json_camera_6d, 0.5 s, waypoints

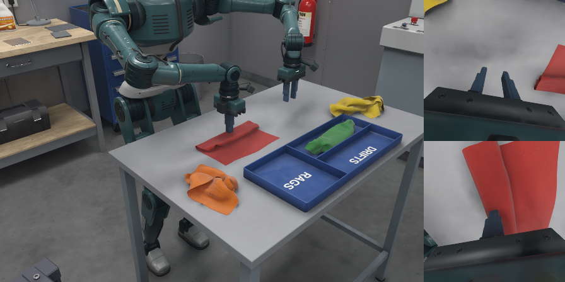R 62 -43 1362, 3 86 51, 66 36 -65, 0. L 296 -169 1471, 2 87 48, -74 34 -58, 34. Base. Camera 665, -2 -87 -49
{"right": {"position": [0.062, -0.043, 1.362], "rotation": [0.747, -0.355, 0.563, 0.665, 0.361, -0.654], "gripper": 0.000}, "left": {"position": [0.296, -0.169, 1.471], "rotation": [0.671, 0.346, -0.656, -0.741, 0.339, -0.580], "gripper": 0.034}, "base": [0.000, 0.000, 0.000]}

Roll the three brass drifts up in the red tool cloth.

{"right": {"position": [0.073, -0.036, 1.352], "rotation": [0.746, -0.354, 0.563, 0.665, 0.362, -0.653], "gripper": 0.000}, "left": {"position": [0.296, -0.168, 1.471], "rotation": [0.671, 0.346, -0.655, -0.741, 0.339, -0.580], "gripper": 0.034}, "base": [0.000, 0.000, 0.000]}
